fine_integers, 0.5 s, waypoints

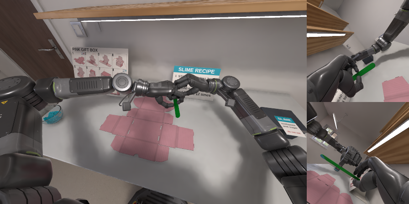R 513 57 966, -23 81 -54, -14 52 84, 11, tips 15 33 124, 23 59 126, 6 58 125, -10 41 66, -22 39 60. L 449 39 959, 16 -58 -80, -22 77 -60, 5, tips 18 -32 107, 19 -59 110, 6 -45 63, -10 -43 56, -22 -41 51. Base. Head 18 37. Camera 155 28 1270, 65 25 -72, 31 -95 -5
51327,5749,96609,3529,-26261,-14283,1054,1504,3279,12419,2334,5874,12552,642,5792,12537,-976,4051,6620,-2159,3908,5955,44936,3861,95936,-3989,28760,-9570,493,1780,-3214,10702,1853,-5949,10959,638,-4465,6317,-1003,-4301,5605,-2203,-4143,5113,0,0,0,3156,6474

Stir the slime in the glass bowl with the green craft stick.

51310,5719,96622,3523,-26261,-14270,18,1515,4020,12423,2336,5092,12555,643,4993,12543,-1025,4030,6562,-2096,3896,5888,45030,3839,95944,-3987,28766,-9553,0,1877,-4732,9789,2181,-4170,9691,636,-4472,6445,-1013,-4320,5574,-2160,-4144,5168,23,-42,0,3162,6472
